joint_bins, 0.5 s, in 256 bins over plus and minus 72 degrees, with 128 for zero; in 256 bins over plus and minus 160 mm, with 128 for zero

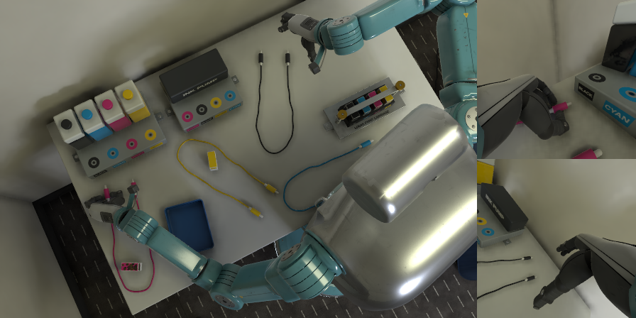R joints 106 44 -86 123 -118 87 -101, 500 -145 191, 0 0 -100, 100 0 0, 96, tips 15 -12 123, 21 106 124, 4 106 125. L joints 18 29 16 93 16 -60 62, 570 499 -3, 51 -27 -82, -48 -88 0, 11, tips 18 -29 106, 18 -65 107, 6 -43 74. Torso joints 258. Base. Camera 198 320 1407, 14 -12 -98, -66 -75 0

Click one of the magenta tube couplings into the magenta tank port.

128 128 128 128 128 128 128 255 128 128 128 128 128 128 128 128 128 128 128 128 129 128 127 128 4 128 123 128 128 134 128 128 128 128 128 128 128 128
